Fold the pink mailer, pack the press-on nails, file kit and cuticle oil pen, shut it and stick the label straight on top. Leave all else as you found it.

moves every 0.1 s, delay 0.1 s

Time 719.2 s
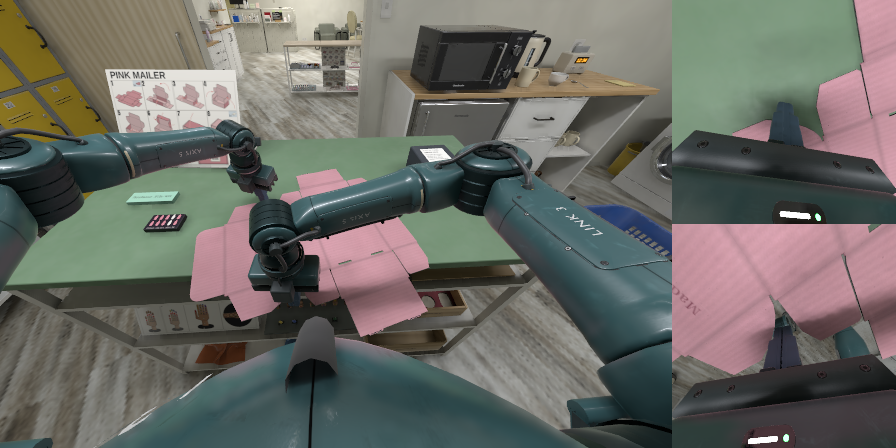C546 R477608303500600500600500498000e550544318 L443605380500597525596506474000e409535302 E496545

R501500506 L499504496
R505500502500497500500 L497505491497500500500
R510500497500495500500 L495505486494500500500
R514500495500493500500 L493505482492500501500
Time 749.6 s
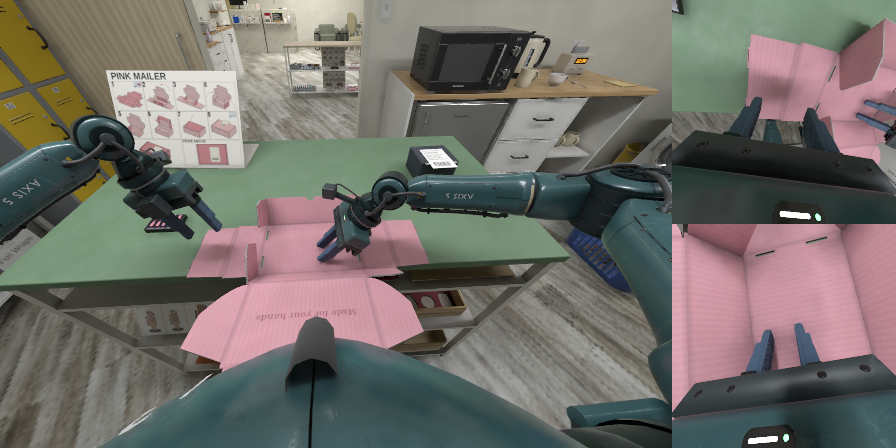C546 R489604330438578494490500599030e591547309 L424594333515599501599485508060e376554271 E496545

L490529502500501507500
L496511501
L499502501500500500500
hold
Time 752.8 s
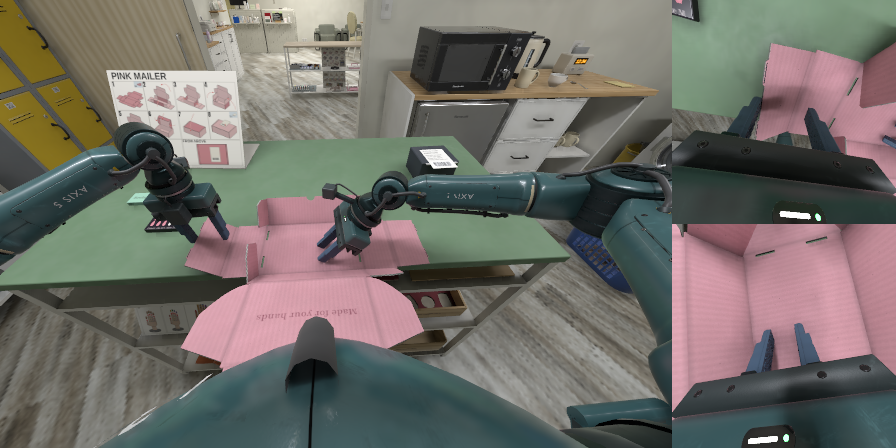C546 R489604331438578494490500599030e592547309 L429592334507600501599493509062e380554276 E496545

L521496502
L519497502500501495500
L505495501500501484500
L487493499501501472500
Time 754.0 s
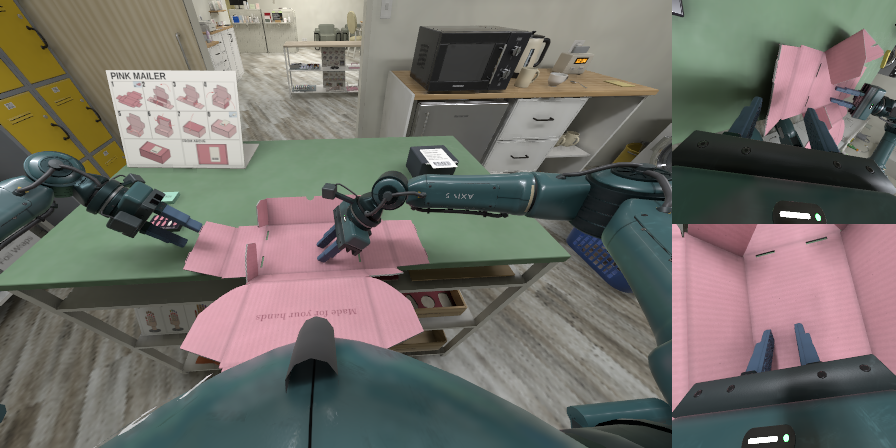C546 R489604330438578494490500599030e592547309 L417593332569572506572431506060e370558255 E496545

L517512502500500499500
L515511502500500499500
L509507501
L503503501
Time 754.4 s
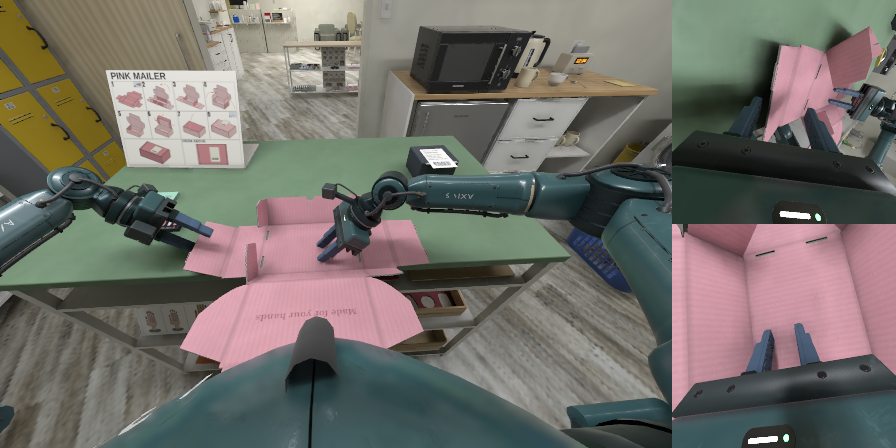C546 R489604330438578494490500599030e591547309 L423597333571570506570429506060e371561256 E496545

hold
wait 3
L499500502
hold
hold
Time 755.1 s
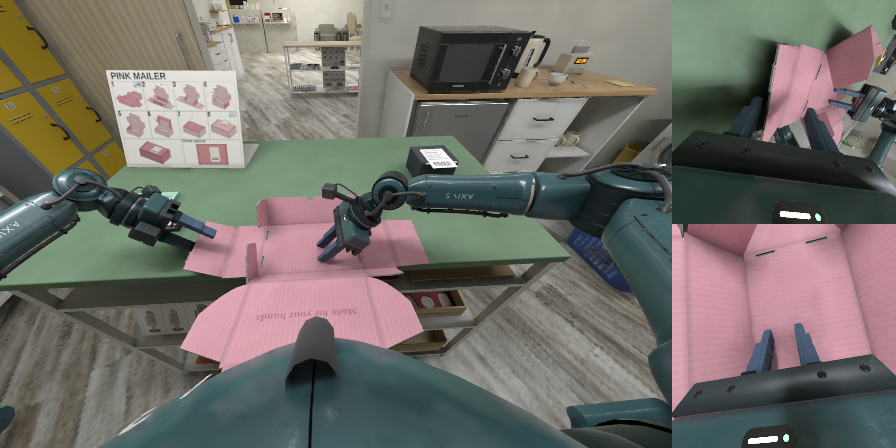C546 R489604330438578494490500599030e591547309 L424597333571571506570429506060e371561256 E496545

L500501501
hold
L500501501500500500460
L499501501500500500460
L499501501499500500460
L500501501499500500460
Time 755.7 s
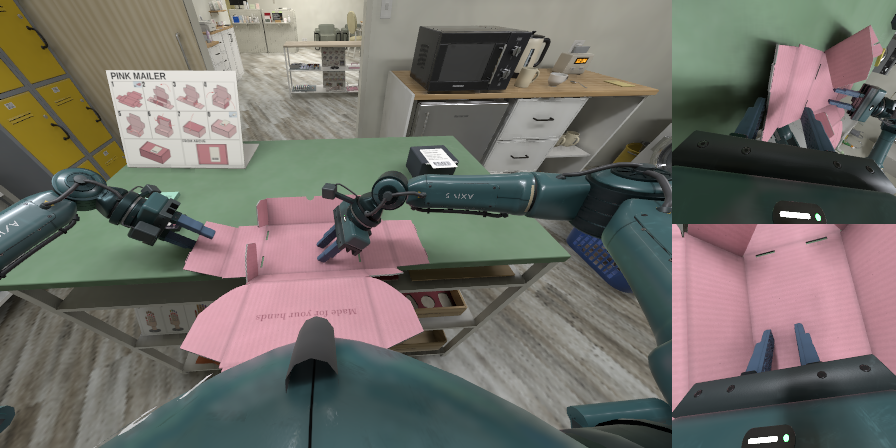C546 R489604331438578494490500599030e591547309 L423597333571571506570429506042e371561256 E496545

L500501501500500500460
L500502501500500500467
hold
hold
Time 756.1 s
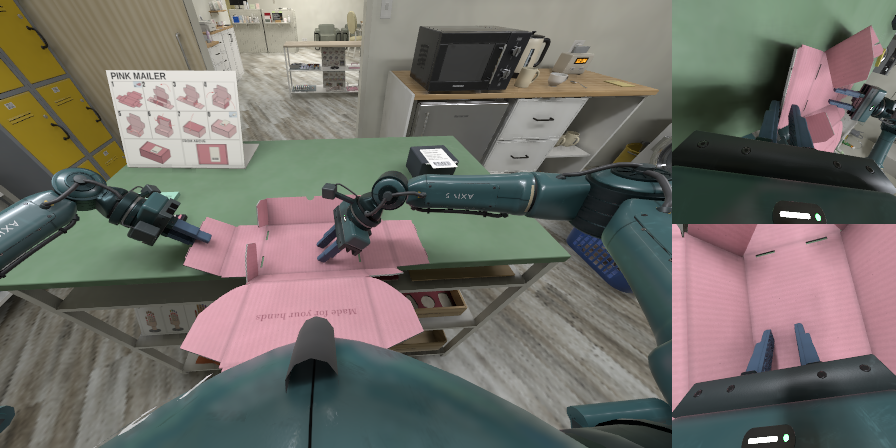C546 R489604331438578494490500599030e592547309 L424597333571571506570429506006e371561256 E496545

hold
hold
hold
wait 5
L499499501500500502500
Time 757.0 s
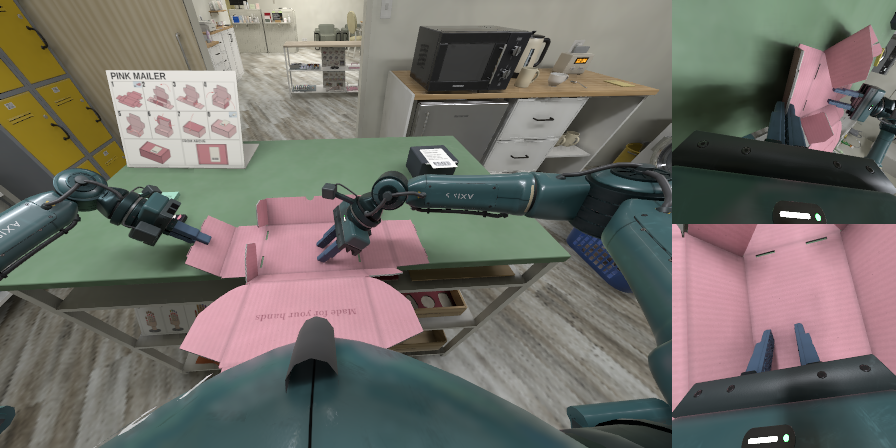C546 R489604330438578494490500599030e591547309 L424597333571570506570429506002e371561256 E496545

L503490501499500512500
L508481502498500523500
L512477502498500527500
L514477503498500527500
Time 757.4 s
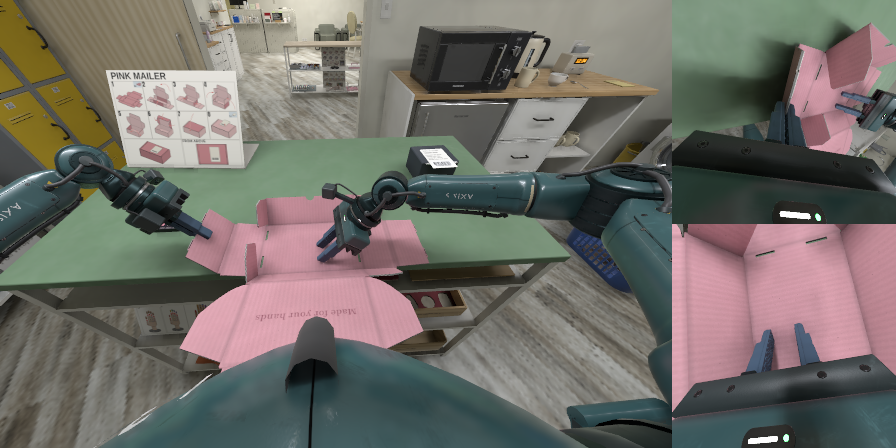C546 R488604331438578494490500599030e591547309 L427590333548588504587452508002e372556263 E496545

L517480503498500526500
L520481503498500525500
L523481503499500520500e524482537
L525480503499500514500e522477531
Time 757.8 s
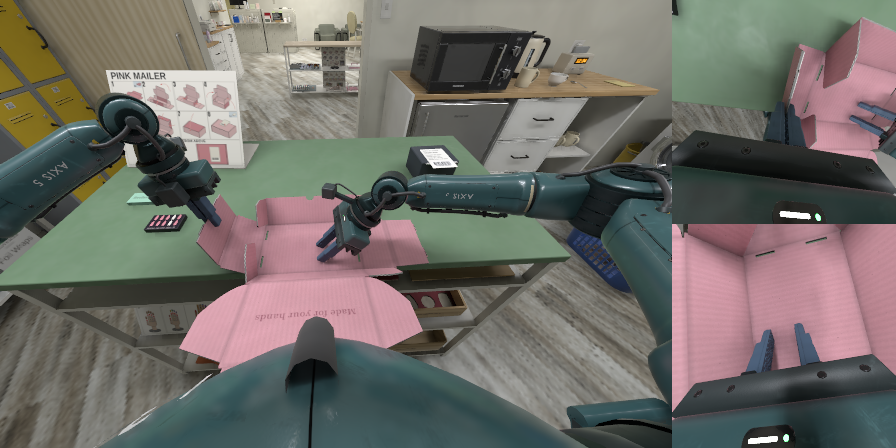C546 R488604331438578494490500599030e591547309 L437580334509600500599491509002e382550281 E496545

L528483504499500506500e518475523
L527486503500500501500e512475515
Re498501501 L518492503e506484509
hold
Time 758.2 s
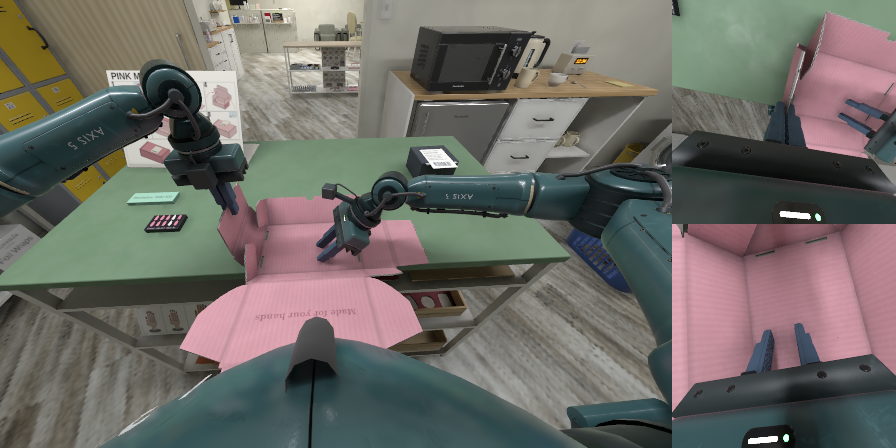C546 R488604330437578494490500599030e591547309 L446575335505600500600495509002e388540288 E496545

hold
hold
L500500501500500499540
L500500501500500499540
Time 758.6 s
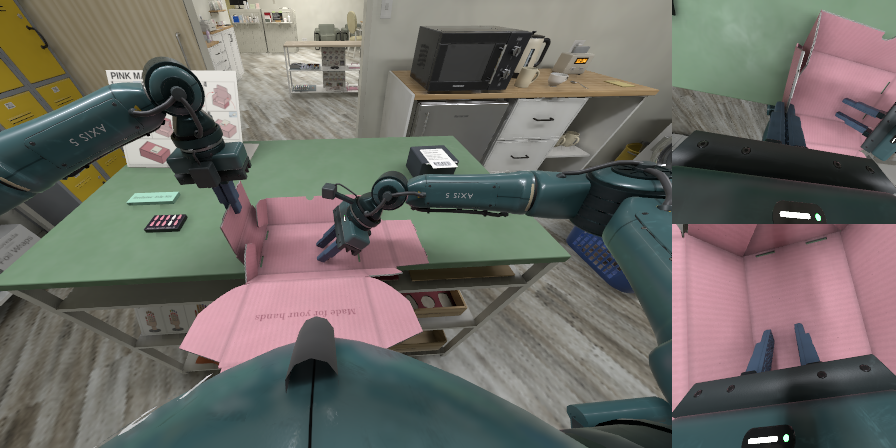C546 R488604331437578494490500599030e591546309 L446575335506600500599494509008e388540288 E496545

L500500501500500500540
L500501501500500500540
L500501501500500500538
hold
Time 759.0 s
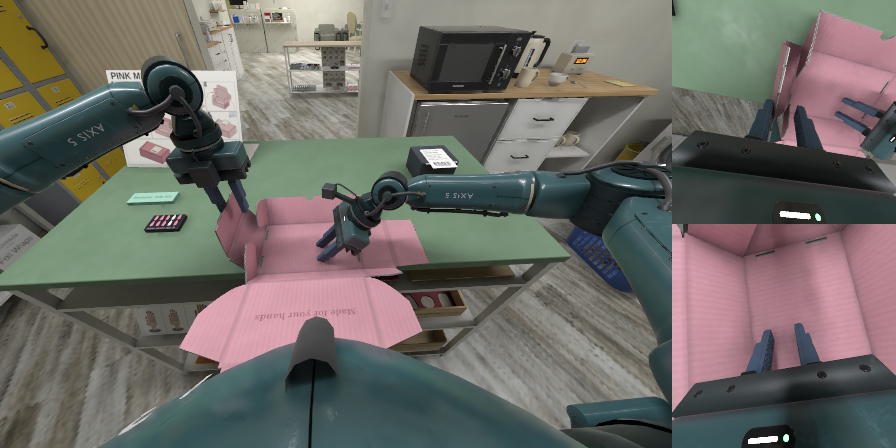C546 R488604331437578494490500599030e591546309 L446574335506600501599494509040e388540288 E496545

hold
hold
hold
hold
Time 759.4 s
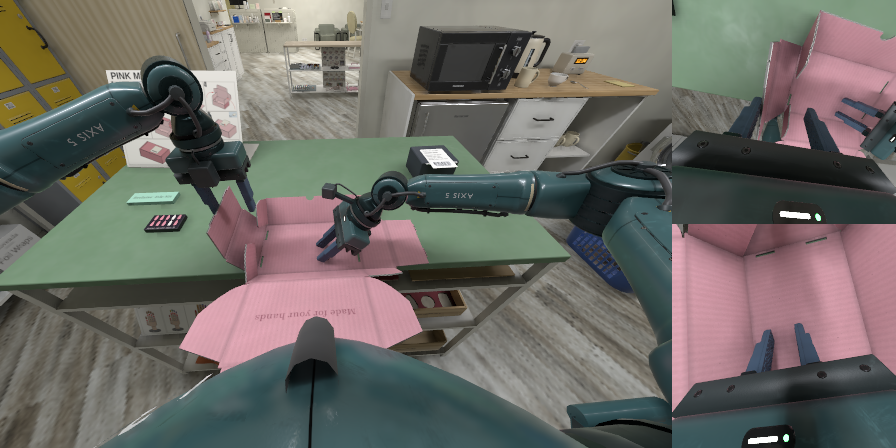C546 R488604331437578494490500599030e591546309 L446574335506600501599494509060e388540288 E496545

hold
L498497501499500499500
L494492501500500498500
L487486501500500497500
L483485502500502496500
L496492514503513495500
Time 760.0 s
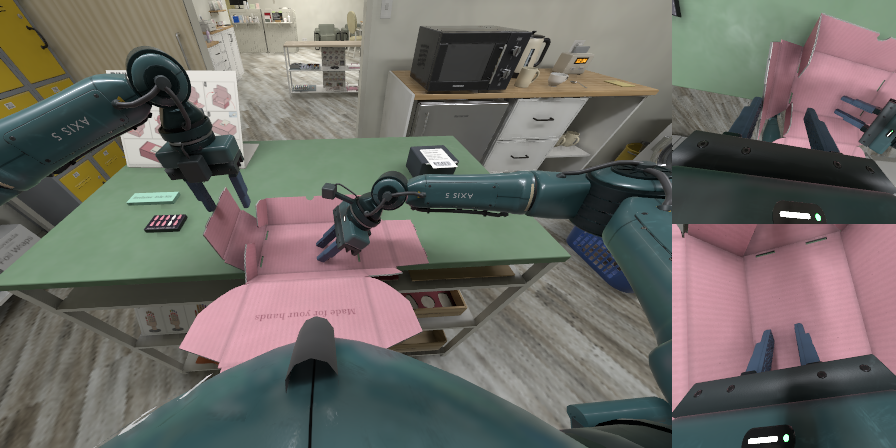C546 R488604331437578494490500599030e591546309 L442569335510599501599490507060e385538285 E496545

L512500528506525496500
L521504534508531497500
L521505533508531496500
L519506530508531496500
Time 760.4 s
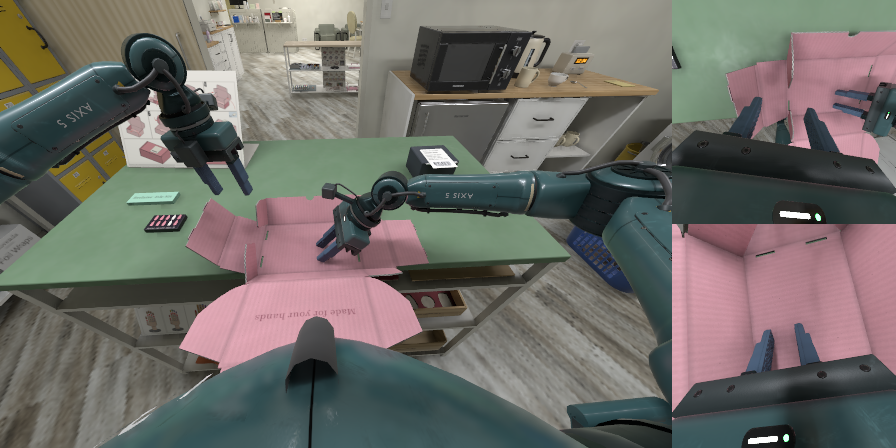C546 R488604331437578494490500599030e591546309 L448569347518598505592485465060e392539291 E496545

L518508525509531496500
L517510519509531496500
L515510514508531496500
L515511512508532496500
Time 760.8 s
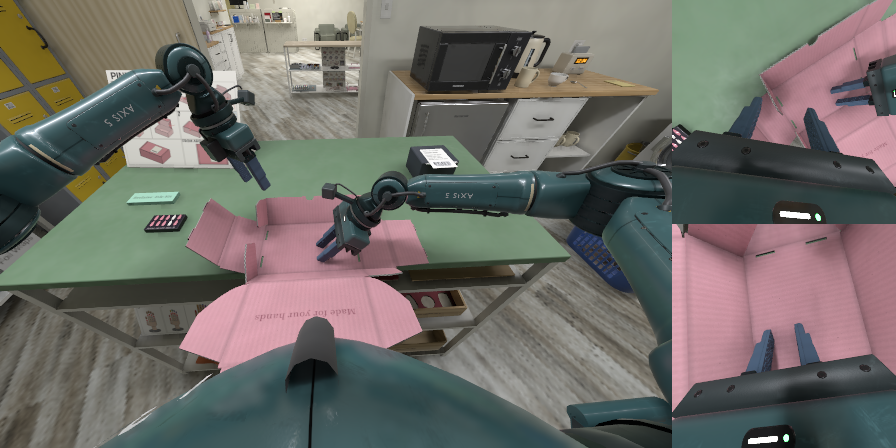C546 R488604331437578494490500599030e591546309 L455572355525596507569487429060e397542296 E496545

L515511512508531496500
L515511511508531496500
L515512512508530496500
L513520515506523499500
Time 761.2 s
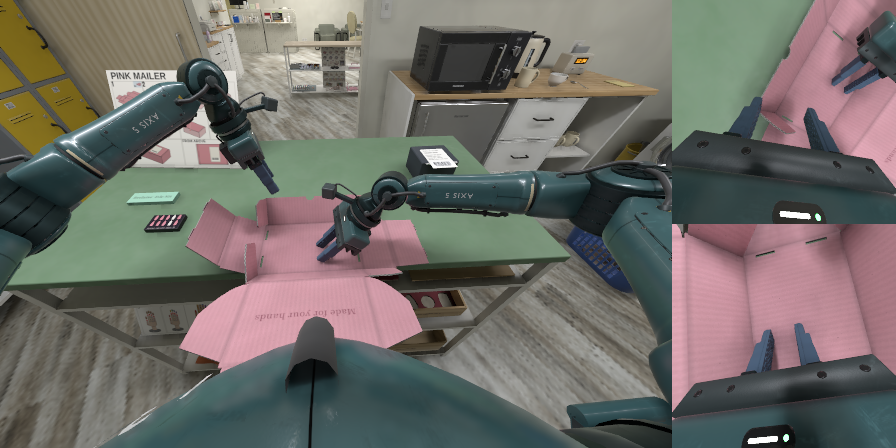C546 R488604331437578494490500599030e591546309 L462577360534594504528495404060e403545298 E496545

L512528518504515502500
L508528512502507502500
L503524504500502502500
L501522500500500502500
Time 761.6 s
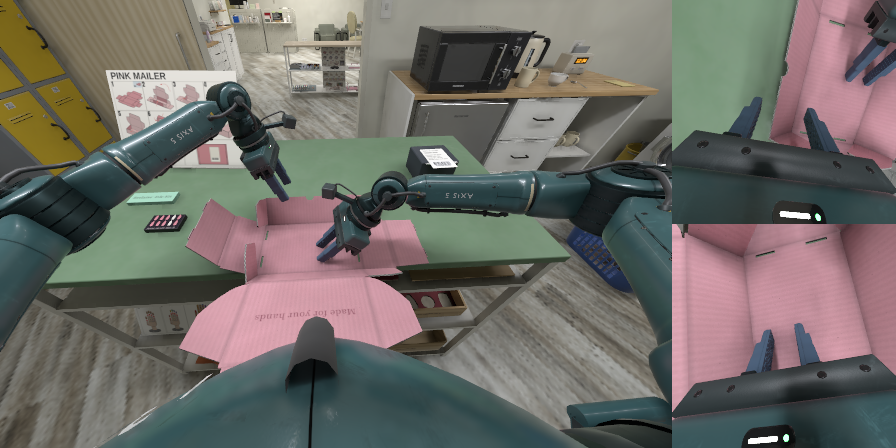C546 R488604331437578494490500599030e591546309 L466587365533594502509500400060e409549301 E496545

L502521499500500503500
L502515492499500503500
L502508485498500503500
L501506482497499503500
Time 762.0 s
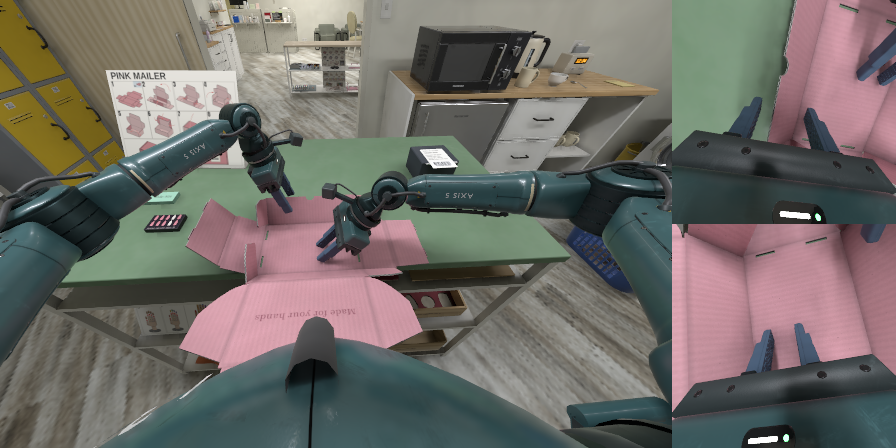C546 R488604331437578494490500599030e591546309 L467594362529596501508499400060e408551300 E496545

L502505483497500503500
L502505488
L501504496
hold
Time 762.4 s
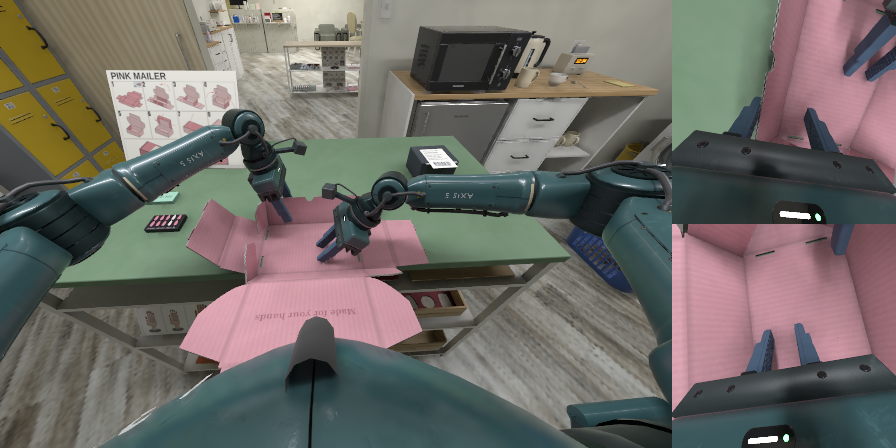C546 R488604331437578494490500599030e591546309 L468596356526597499508497400060e406552299 E496545

hold
hold
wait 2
L500500502
hold
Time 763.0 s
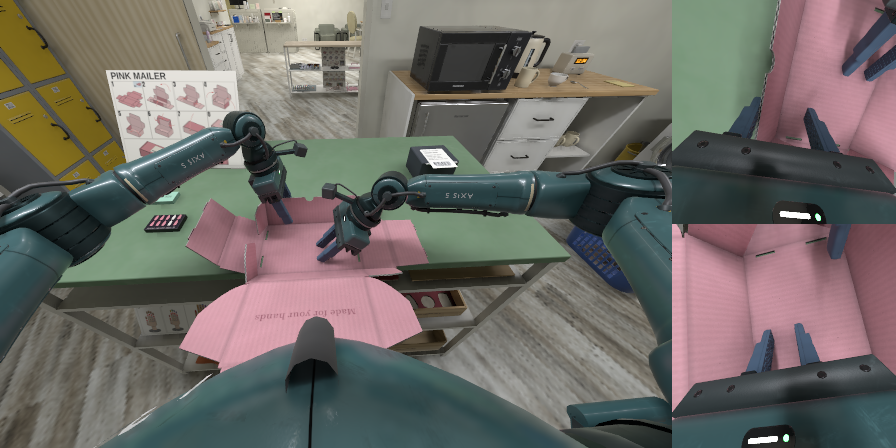C546 R488604331437578494490500599030e591546309 L468596356526597499508496400060e407552299 E496545

hold
L500501501
hold
L500501501500500500460
L500501501500500500460
L500501501499500500460
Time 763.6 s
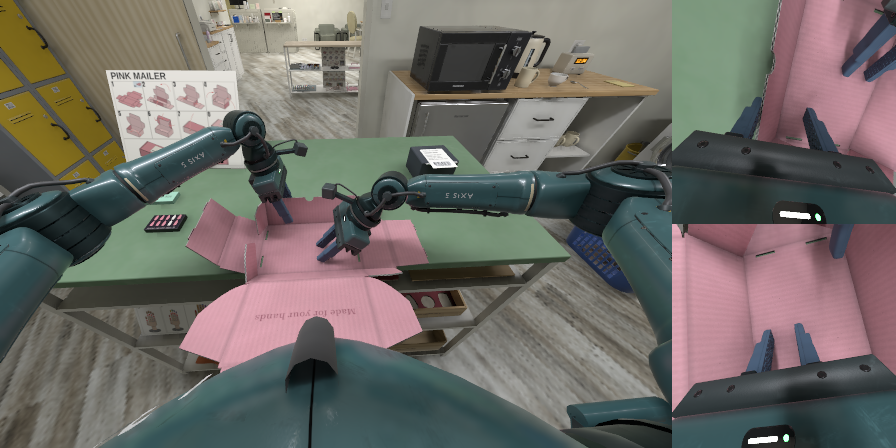C546 R488604331437578494490500599030e591546309 L468596356526597499508497400044e407552299 E496545

L500502500499500500460
L500502501500500500461
hold
hold
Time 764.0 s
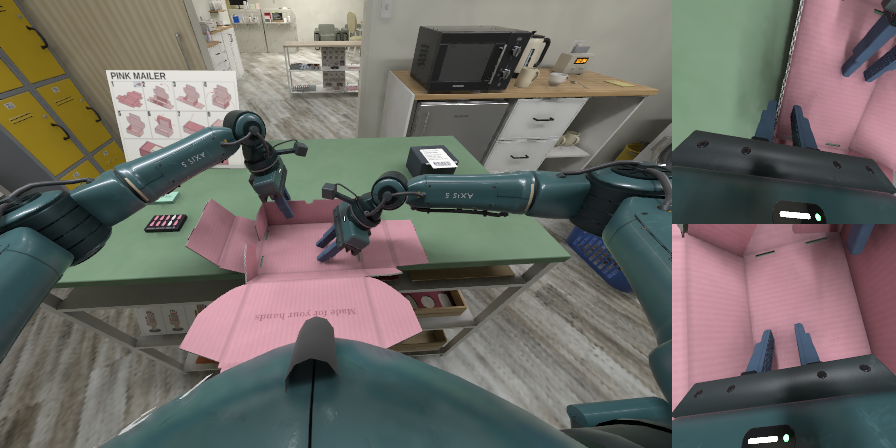C546 R488604331437578494490500599030e591546309 L468596356526597499508496400012e407552300 E496545

hold
hold
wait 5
L499502500
hold
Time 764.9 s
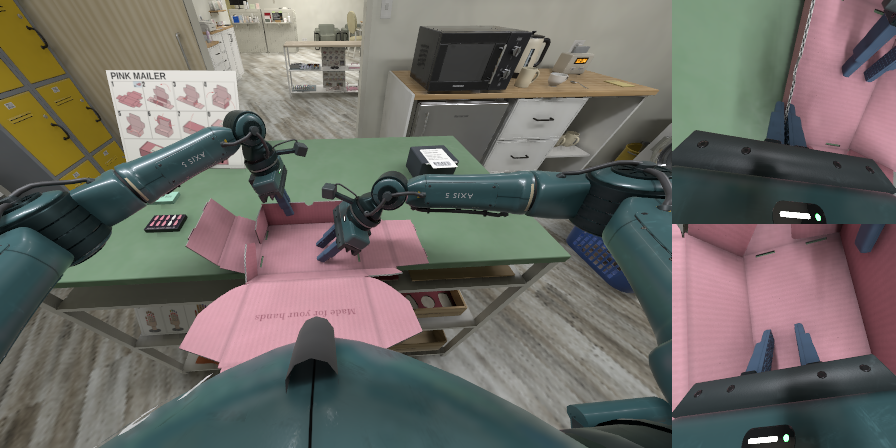C546 R488604331437578494490500599030e591546309 L468596356526597499508497400003e407552299 E496545

hold
R512498508499501503530
R523484516499501508500
R533479520499501511500
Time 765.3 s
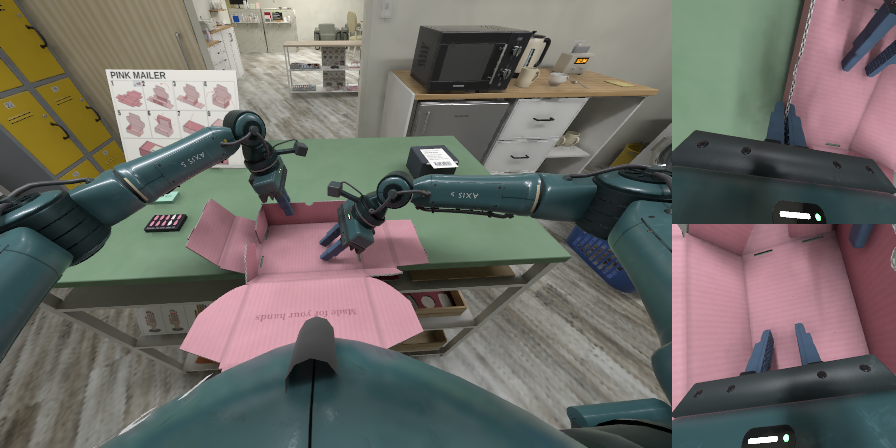C546 R493601334433574494491500600041e597547305 L468596356526597498509496400003e407552299 E496545

R538485517499500511500
R541491516499500510500
R542493516499500509500
R542496516500500508500
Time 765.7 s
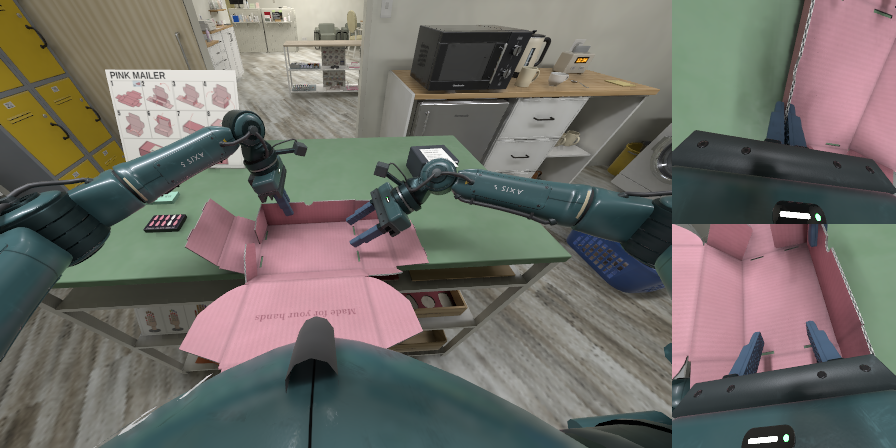C546 R511595341422563493491500600060e608552295 L468596356526597499509496400003e406552299 E496545

R542498516500500508500
R543500517499500507500
R540502518499500505500
R526503526500500503500
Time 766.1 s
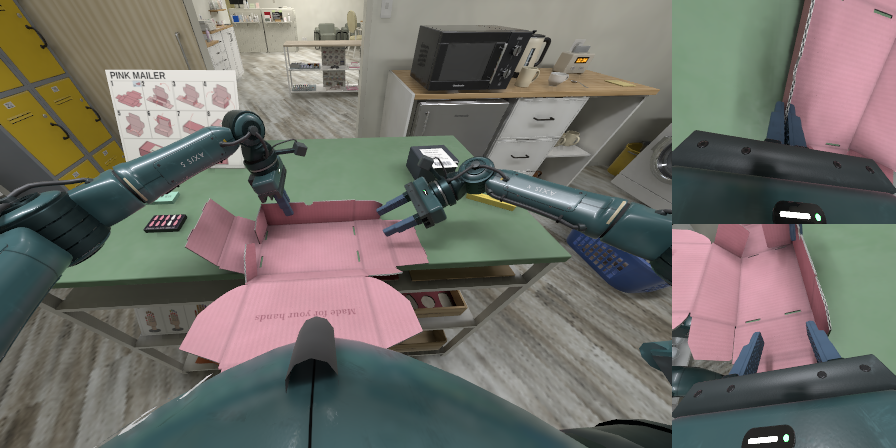C546 R531595350416554492491500600060e613554289 L468596356526597499509496400003e406552299 E496545

R507503533e482502519
R482502522500500500500e480501521
R465501504e486501513
R472501481
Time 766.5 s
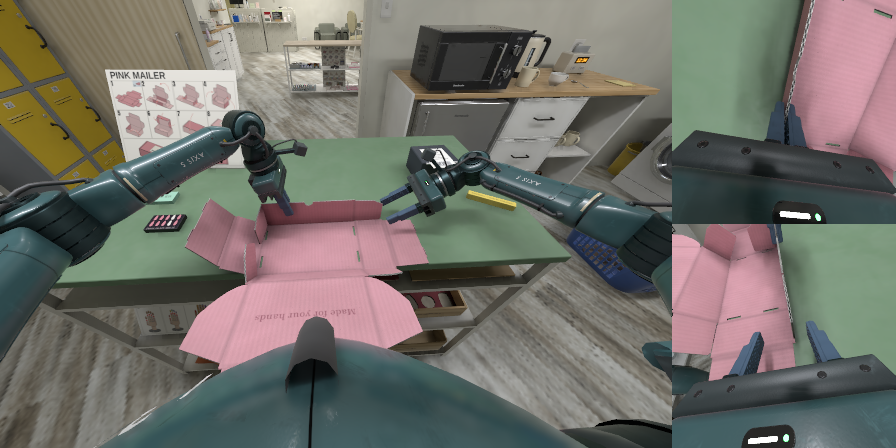C546 R523596356416553492491500600060e606556296 L468596356526597498509496400003e407552299 E496545

R486500465
R488501462
R478501468
R467501482
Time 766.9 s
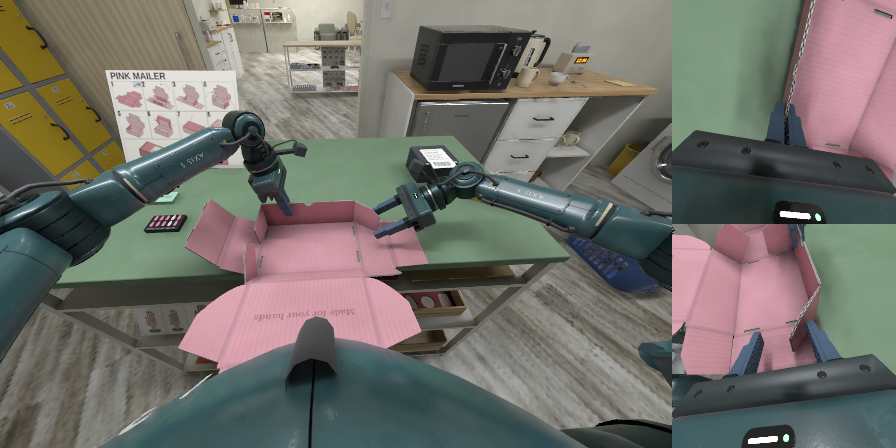C546 R517596342416553493491500600060e611555291 L468596356526597499508496400003e406552299 E496545

R460500496
R457500511
R460500520e467503528
R475500515e478500518
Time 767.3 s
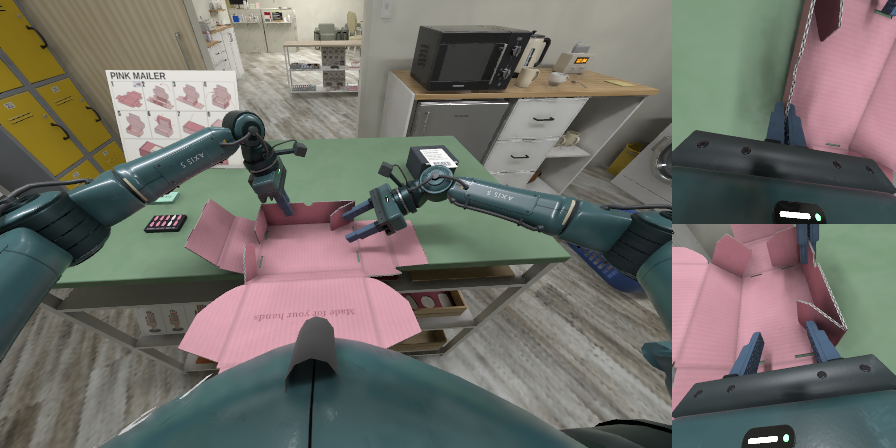C546 R498596346416553492491500600059e601557300 L467596356526597499509496401003e406552299 E496545

R495500504e495499504
R517499492e515498489
R535500483e529496477
R543501485
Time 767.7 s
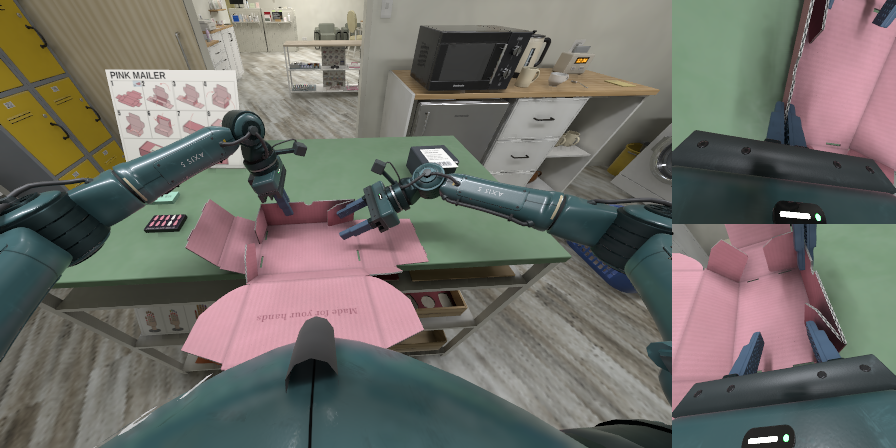C546 R505596342416553493491500600060e605555296 L467596356526597499509496400003e406552299 E496545

R540500493
R524500498
hold
R500501500
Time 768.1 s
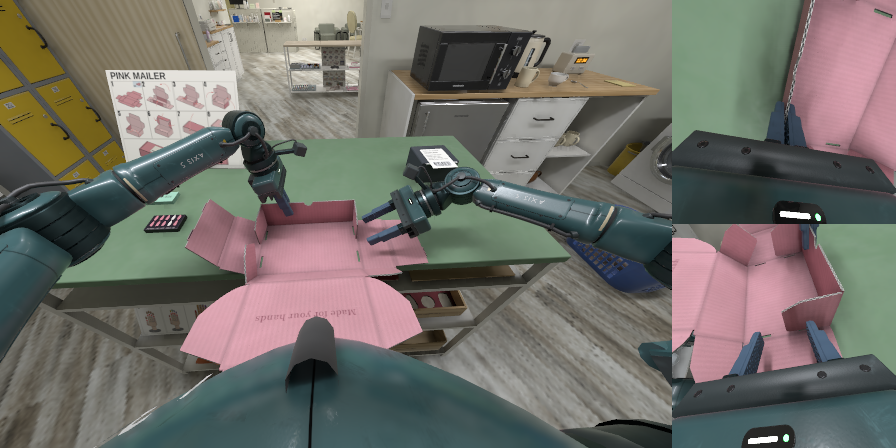C546 R516596341416553493491500600060e612555290 L467596356526597499509496400003e406552299 E496545

hold
hold
R518500499
R536500498
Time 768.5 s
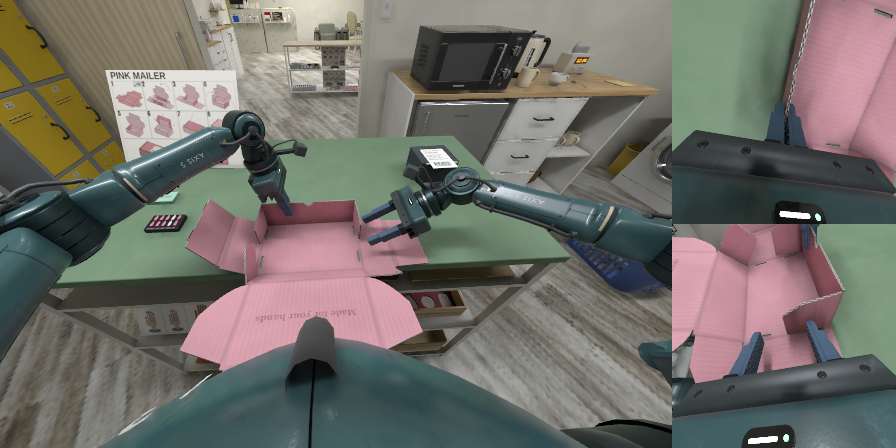C546 R521596340416553493491500600060e613555289 L468596356526597499509496400003e407552299 E496545

R543501498
R539501494
R525500476
R510500458
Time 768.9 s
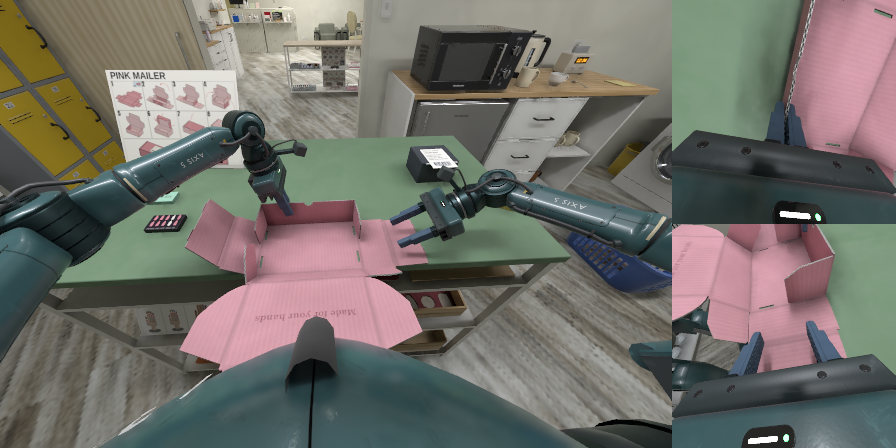C546 R535596333416553493491500600060e621552278 L467596356526597498509496400003e406552299 E496545

R503500450
R499500451
R483500469
R467500490e494504514
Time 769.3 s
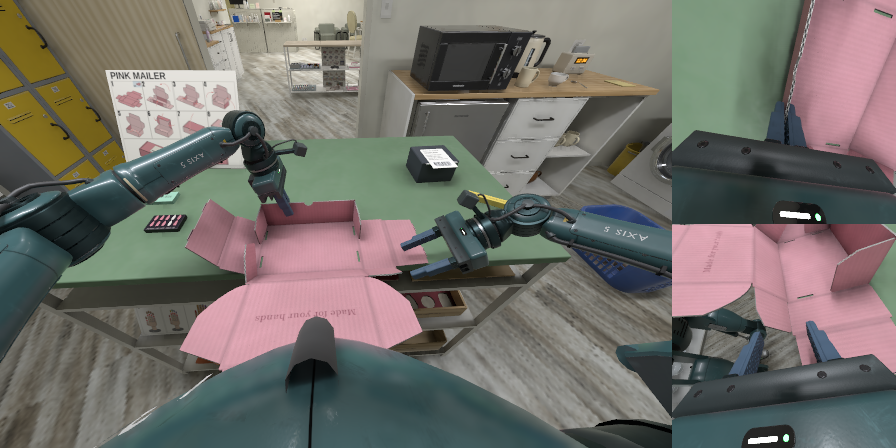C546 R532596317416554493491499600060e627549267 L467596356526597499509496400003e406552299 E496545

R471501511e489507525
R486500525
R493500532
R492500532
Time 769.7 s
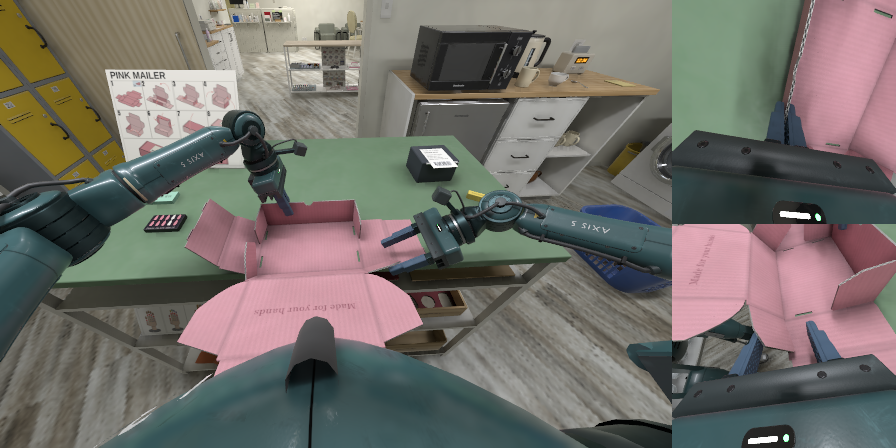C546 R524596325416553492491500600060e622552277 L467596356526597499509496400003e406552299 E496545

R484500529
R474500525
R465500512
R460501497
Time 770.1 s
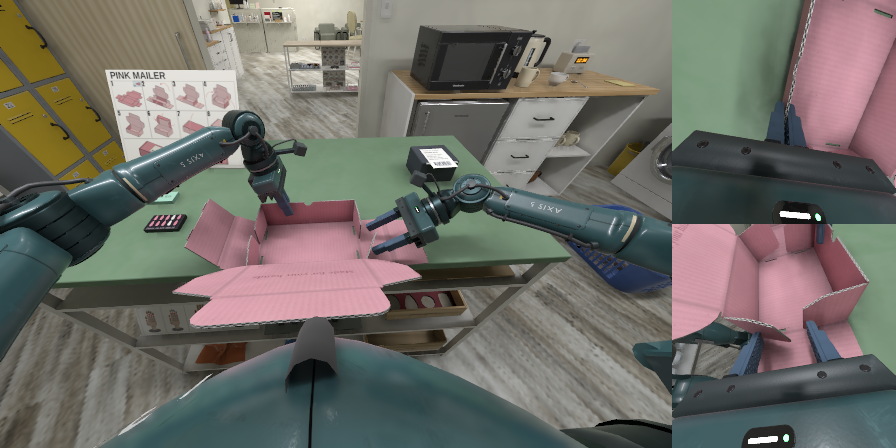C546 R514596335416553492491500600060e613555288 L467596356526597498509496400003e406552299 E496545

R460501479 L501502500500500500500
R465500469e494496508
R479499477
R495500493
